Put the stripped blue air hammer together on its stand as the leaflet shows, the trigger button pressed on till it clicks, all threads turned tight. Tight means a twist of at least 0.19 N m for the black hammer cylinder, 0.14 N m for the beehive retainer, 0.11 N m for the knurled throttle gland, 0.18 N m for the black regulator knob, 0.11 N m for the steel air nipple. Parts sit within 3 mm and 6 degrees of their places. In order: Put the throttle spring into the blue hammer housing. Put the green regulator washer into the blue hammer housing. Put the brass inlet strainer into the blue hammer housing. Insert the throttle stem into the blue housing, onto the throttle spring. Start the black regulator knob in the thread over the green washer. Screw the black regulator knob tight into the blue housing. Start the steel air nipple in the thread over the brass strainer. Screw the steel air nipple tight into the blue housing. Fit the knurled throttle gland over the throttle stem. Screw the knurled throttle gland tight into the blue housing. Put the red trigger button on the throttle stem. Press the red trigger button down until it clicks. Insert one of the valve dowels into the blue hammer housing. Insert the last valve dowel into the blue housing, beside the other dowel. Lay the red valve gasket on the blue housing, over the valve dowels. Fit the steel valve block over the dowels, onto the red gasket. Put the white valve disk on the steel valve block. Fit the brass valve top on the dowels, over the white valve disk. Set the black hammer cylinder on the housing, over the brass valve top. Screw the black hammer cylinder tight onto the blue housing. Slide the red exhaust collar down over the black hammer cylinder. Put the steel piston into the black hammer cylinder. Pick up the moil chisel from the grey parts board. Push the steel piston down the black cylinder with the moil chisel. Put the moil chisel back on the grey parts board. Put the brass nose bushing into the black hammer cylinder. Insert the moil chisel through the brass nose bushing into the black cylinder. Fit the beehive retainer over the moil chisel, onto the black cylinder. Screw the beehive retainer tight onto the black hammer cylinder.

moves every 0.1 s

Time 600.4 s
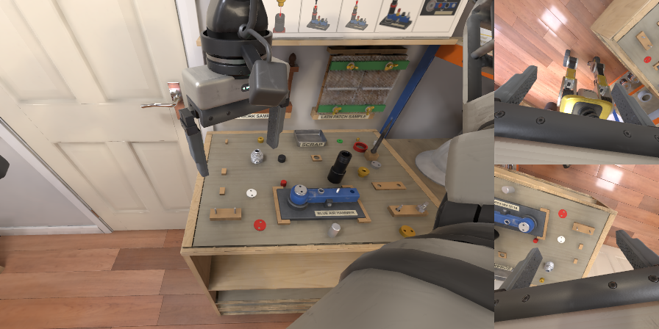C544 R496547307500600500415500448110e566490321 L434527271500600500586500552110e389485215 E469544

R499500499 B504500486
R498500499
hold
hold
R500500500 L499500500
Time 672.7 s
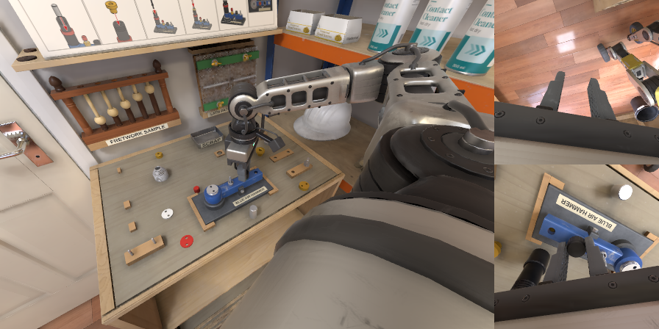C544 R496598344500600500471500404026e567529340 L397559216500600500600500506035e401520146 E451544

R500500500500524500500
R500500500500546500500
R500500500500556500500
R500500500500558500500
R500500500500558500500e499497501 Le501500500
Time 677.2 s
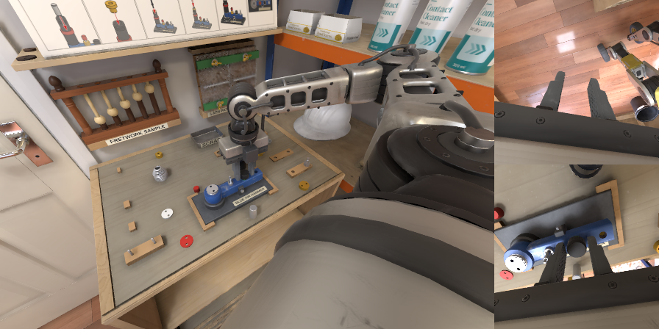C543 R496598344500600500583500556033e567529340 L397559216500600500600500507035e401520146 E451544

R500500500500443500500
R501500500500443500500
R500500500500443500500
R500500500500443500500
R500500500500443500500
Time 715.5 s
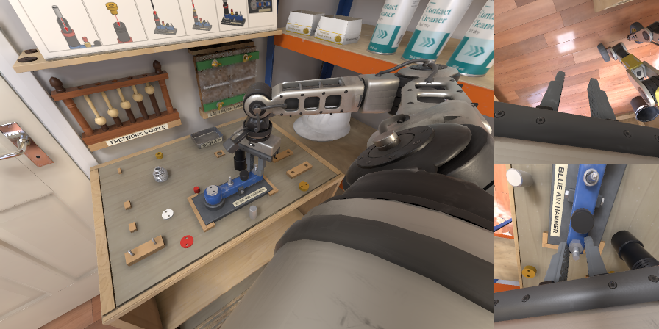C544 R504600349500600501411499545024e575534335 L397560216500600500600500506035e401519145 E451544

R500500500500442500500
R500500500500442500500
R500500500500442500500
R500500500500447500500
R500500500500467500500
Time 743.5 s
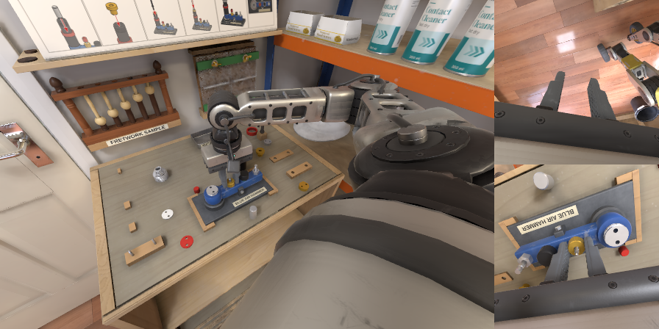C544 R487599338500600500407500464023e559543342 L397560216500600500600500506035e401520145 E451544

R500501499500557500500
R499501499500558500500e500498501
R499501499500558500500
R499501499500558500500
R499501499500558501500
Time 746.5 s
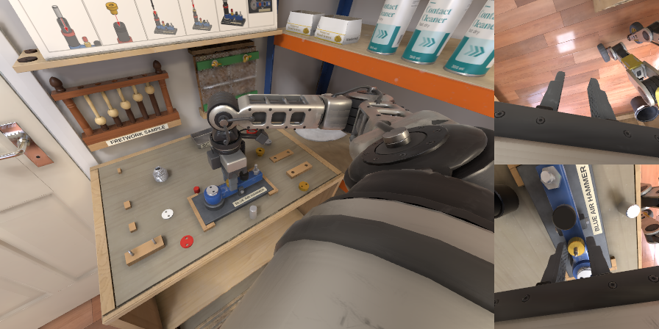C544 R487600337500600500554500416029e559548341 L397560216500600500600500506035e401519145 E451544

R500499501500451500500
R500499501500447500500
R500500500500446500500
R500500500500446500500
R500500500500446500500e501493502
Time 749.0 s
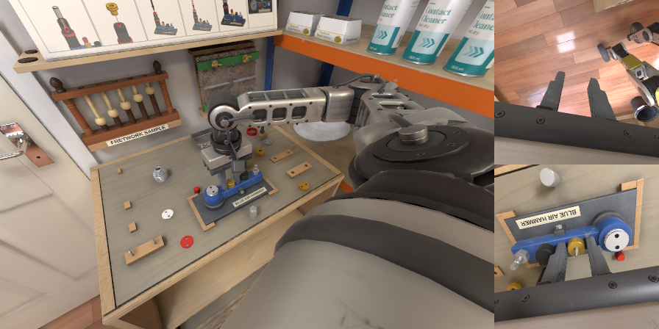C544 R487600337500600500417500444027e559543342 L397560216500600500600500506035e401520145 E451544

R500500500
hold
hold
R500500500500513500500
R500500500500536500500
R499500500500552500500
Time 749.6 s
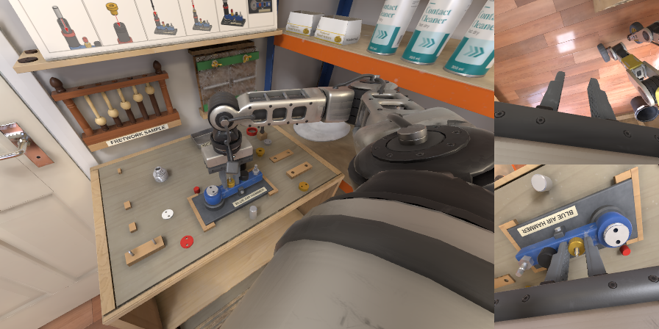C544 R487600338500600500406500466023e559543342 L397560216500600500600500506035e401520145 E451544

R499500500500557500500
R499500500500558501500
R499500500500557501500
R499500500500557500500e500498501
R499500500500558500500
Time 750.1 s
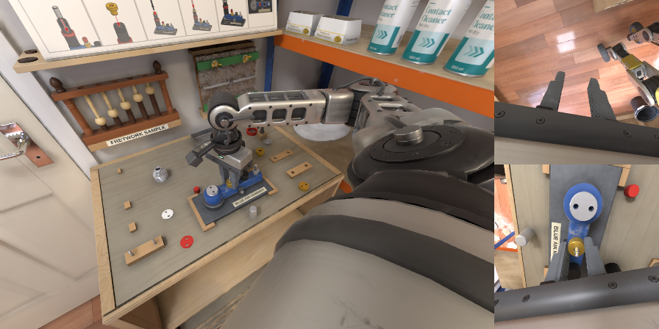C544 R487600338500600500425500567023e559543342 L397560216500600500600500506035e401520145 E451544

R499500500500558501500
R499500500500557501500
R499500500500557500500
R499500500500558500500
R499500500501558500500
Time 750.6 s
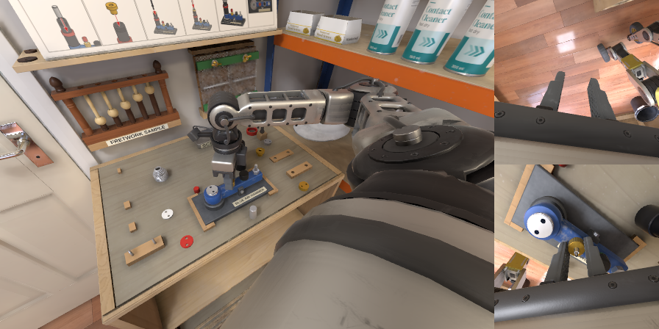C544 R487600337500600500524500597023e559544342 L397560216500600500600500506035e401519145 E451544

R499500500501558500500
R499500500500558500500
R499500500500557500500
R499500500501557500500
R500500500500558500500
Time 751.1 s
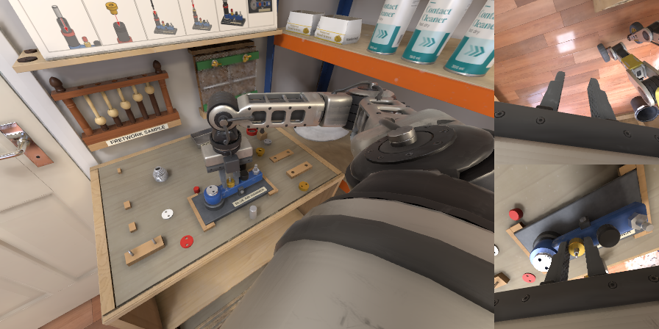C544 R487600338501600500594499535023e559546341 L397560216500600500600500506035e401519145 E451544

R500500499500553501500
R499500499500544500500
R499500500500535500500
R500500501500528500500e500497501
R500500501500522500500
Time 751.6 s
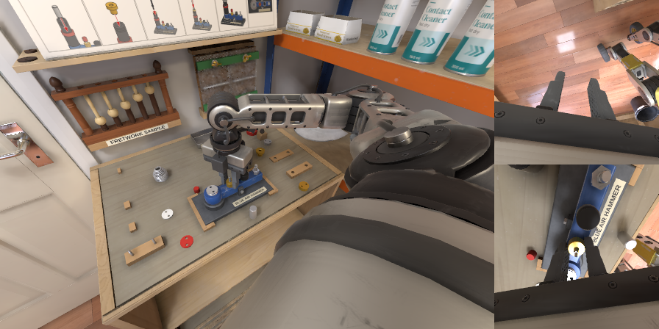C544 R487600337500600500587500451024e559546341 L397560216500600500600500506035e401519145 E451544

R500500500500517500500
R500500500500511500500
R499500500500505500500
hold
hold
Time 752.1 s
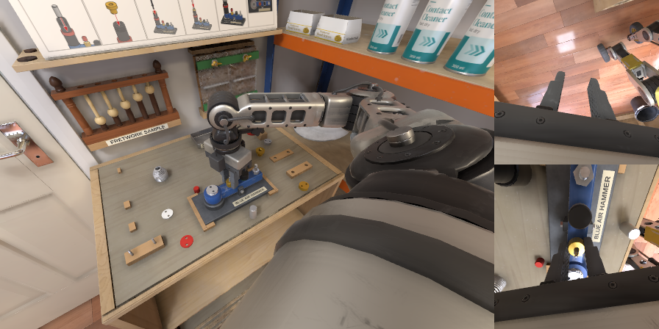C544 R487599338500600500578500437023e559546341 L397559216500600500600500506035e401519146 E451544

R500500500500501500510
R500500500500501500507
hold
hold
R500499500
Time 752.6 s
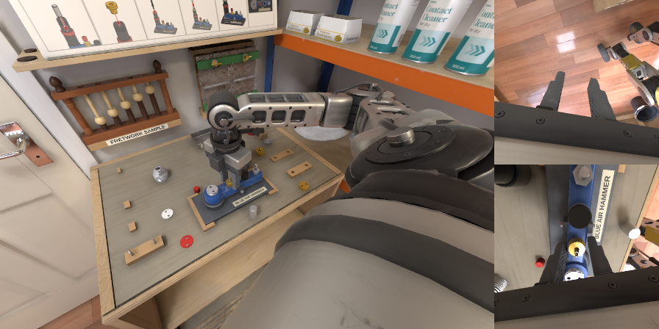C544 R487599337500600500577500436033e559546341 L397559216500600500600500506035e401519145 E451544

R500495500
R499489500500499500500
R498480500500496500500
R494473501500491500500
R486476503500481500500
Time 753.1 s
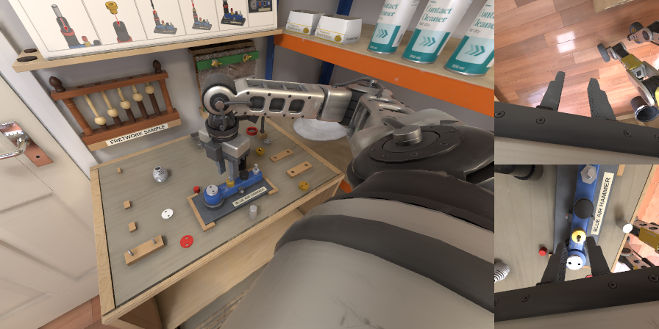C544 R486591338500600500581500442030e557545342 L397559216500600500600500506035e401519145 E451544

R479484505500471500500
R473496506500464500500
R470506507500460500500
R470517507500457500500
R470525507500457500500
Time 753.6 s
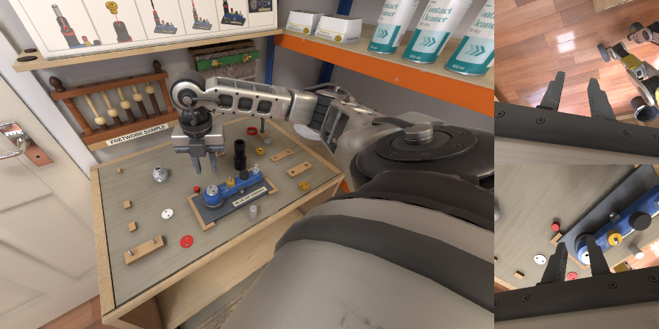C544 R470592341501600500599499514030e542549345 L397559216500600500600500506035e401519145 E451544

R473531507500462501500
R477533506501468501500
R485528503501478501500
R492519502500488500500
R497509501500495500500
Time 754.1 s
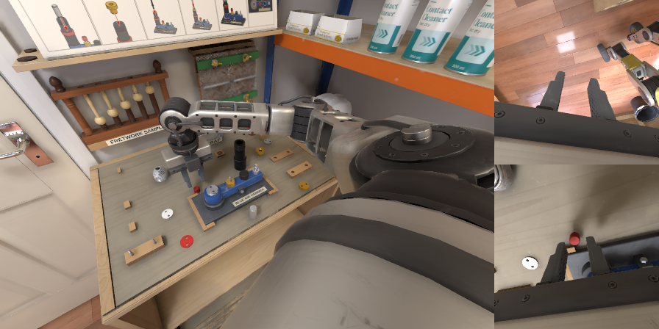C544 R461605343501600500584500554030e533554344 L397559216500600500600500506035e401519145 E451544

hold
hold
hold
R500504499
R499509498
R499514498500500501500
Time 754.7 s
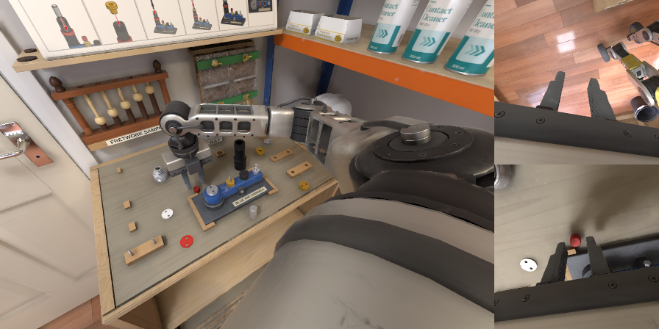C544 R461608343500600500584500555030e533555343 L397559216500600500600500506035e401519145 E451544

R500516499
R500512500
R500507500
hold
hold
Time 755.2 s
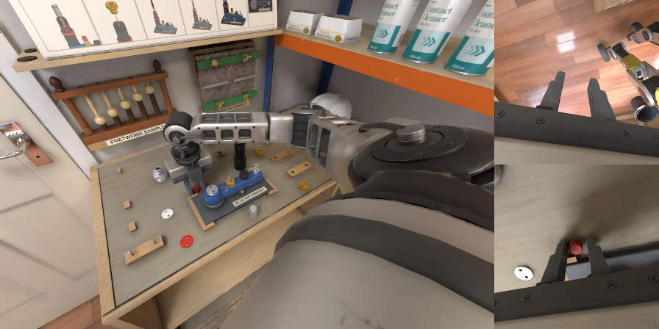C544 R461613343500600500584500555030e533557342 L397559216500600500600500506035e401519145 E451544

R500500500500500500478
hold
hold
hold
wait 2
R500495500
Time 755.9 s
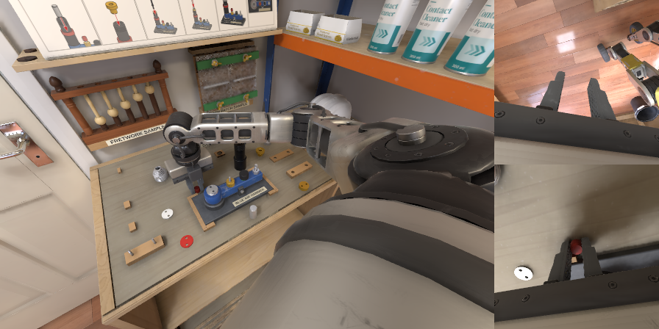C544 R461613343500600500584500555017e533557342 L397559216500600500600500506035e401519145 E451544

R502489499
R507480499
R514473498
R521467496
R528465494
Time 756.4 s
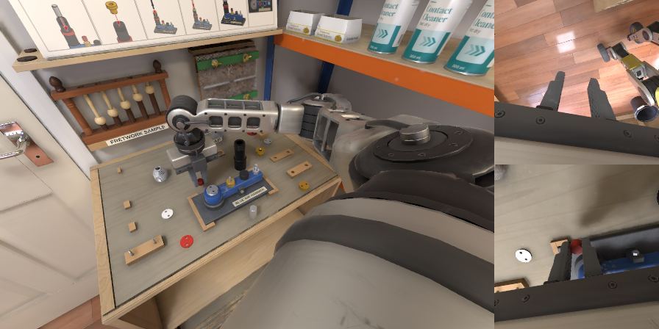C544 R466602342499600501584500555017e539552344 L397559216500600500600500506035e401519145 E451544

R533467494
R535472493
R534481493
R530490494500500499500
R520498496
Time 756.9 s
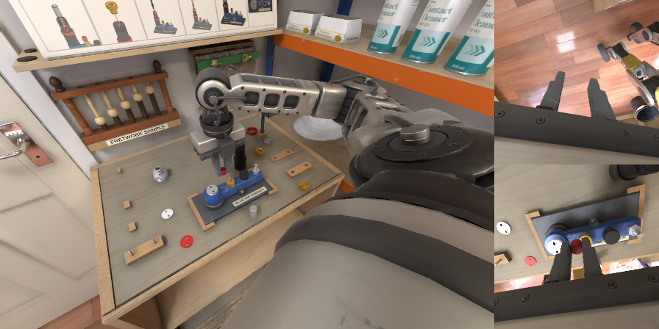C544 R484589338499600501584500555017e556543343 L397559216500600500600500506035e401519146 E451544

R511502498
R504503500
hold
hold
hold
R500501500
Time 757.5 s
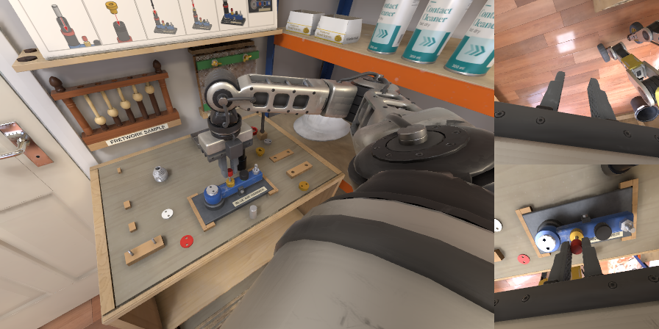C544 R487589338500600501584500555017e559542342 L397559216500600500600500506035e401519145 E451544

R500503499
R500505499
R500505500
R500505500
R500506500
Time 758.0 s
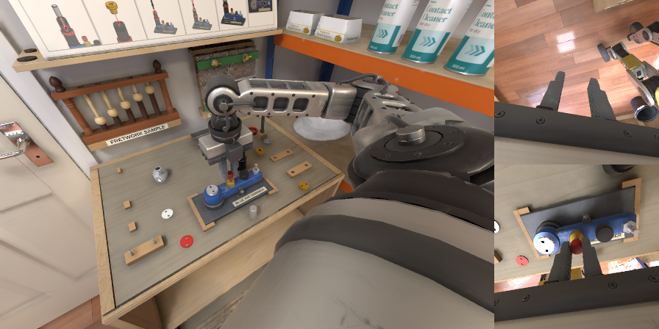C544 R487592338500600501584500555017e559543342 L397559216500600500600500506035e401519145 E451544

R500506500
R500505500
R500505500
R500506500
R500508500
R500510500
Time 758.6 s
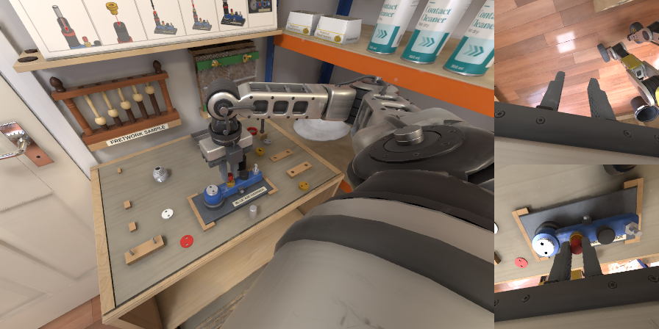C543 R487593338499600501584500555017e559543342 L397560216500600501600500506035e401519146 E451544

R500500501
R500500500
hold
hold
R500501500
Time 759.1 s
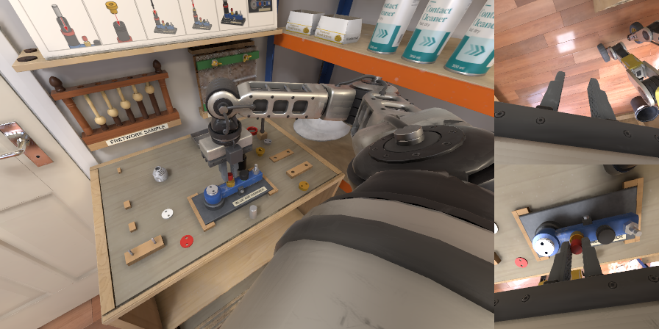C543 R487593338500600501584500555017e559543342 L397559216500600500600500506035e401519146 E451544

hold
hold
R500501500500500500510
R500501500500500500508
hold
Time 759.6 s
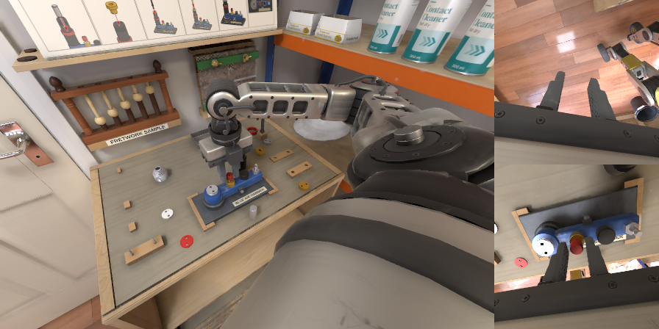C544 R487593338500600501584500555026e559543342 L397559216500600500600500506035e401519146 E451544

hold
R500498500
R500493500
R500489500
R501488500499500500500
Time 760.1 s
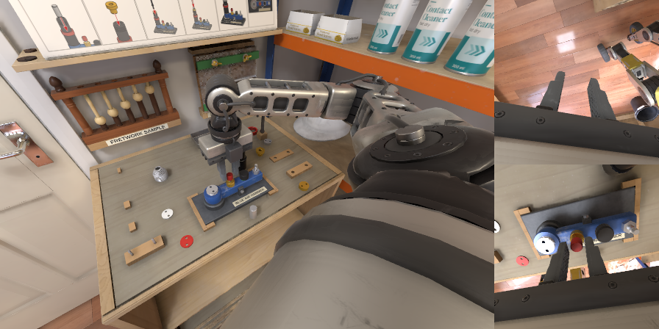C544 R487591337500600501584500555025e559543342 L397559216500600500600500506035e401519145 E451544

R501490500
R500494500499500500500
hold
hold
R500501500500500500475
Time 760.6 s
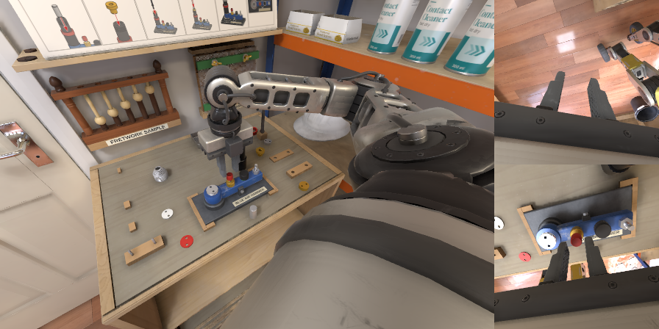C544 R487588337500600499584501555025e559542342 L397559216500600500600500506035e401519145 E451544

hold
R500500500
hold
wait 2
R500502500
R500505500
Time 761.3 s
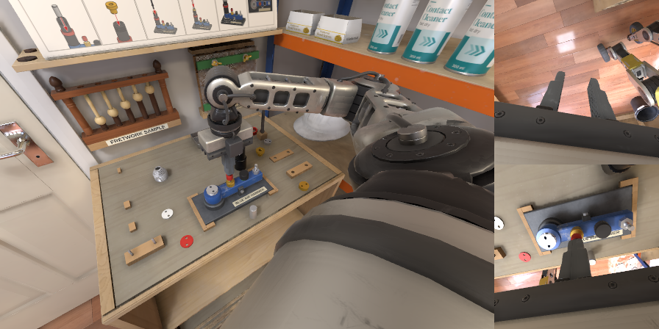C544 R487588337500600499584501555000e559542342 L397559216500600500600500506035e401519145 E451544

R500507500
R501508500
R501508500
R502510500
R502513500
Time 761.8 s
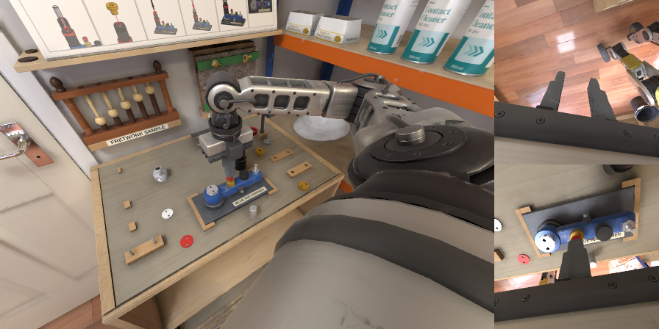C543 R487590338499600500584501555000e559543342 L397560216500600501600500506035e401519146 E451544

R502515500
hold
hold
hold
R502512500
R501509500
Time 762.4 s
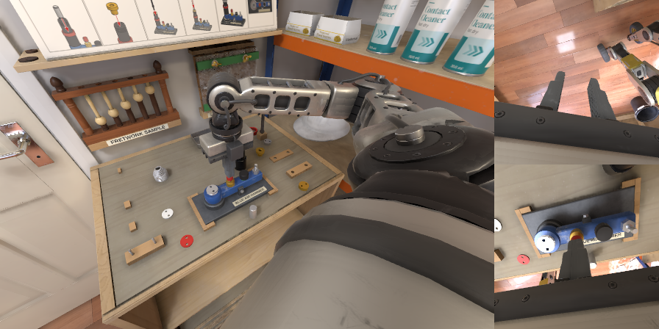C543 R487591338499600500584501555000e559543342 L397560216500600501600500506035e401520146 E451544

R500503500
R499496499499500499510
R495489496500500500506
R489485491500500500497
R479491483
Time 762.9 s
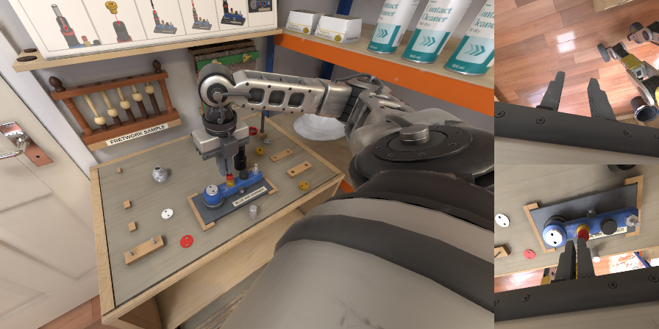C544 R485587336500600499584501555005e556543343 L397559216500600500600500507035e401519146 E451544

R469500476500500500504
R463507471
R461510468e451508503
R460511467e450505500
R460511467500500500505e450505497
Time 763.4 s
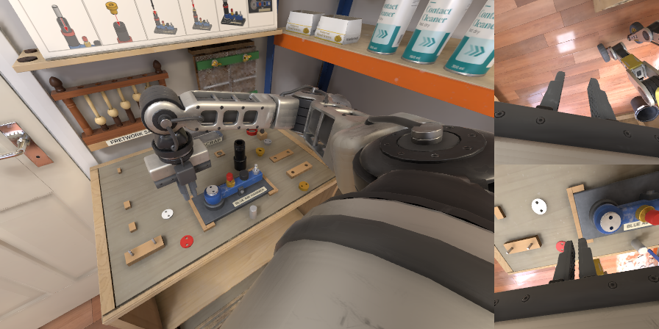C544 R463591318500600500584500555013e531550345 L397560216500600500600500506035e401519146 E451544

R460511467e450507492
R460510468e452505489
R460511468e454503486
R461511468
R465512471
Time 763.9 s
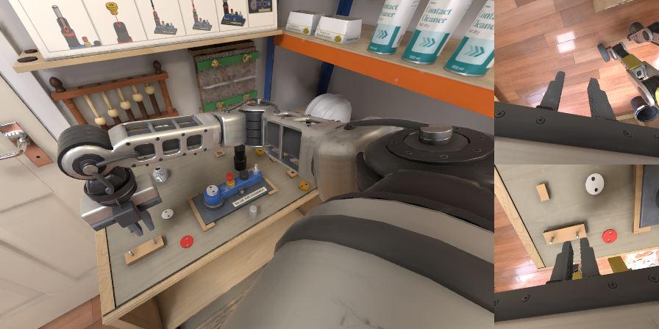C544 R441597300500600499584500555013e505553338 L397560216500600500600500506035e401519145 E451544

R470512476500500501503
R480511484
R490508492
R497505497
hold
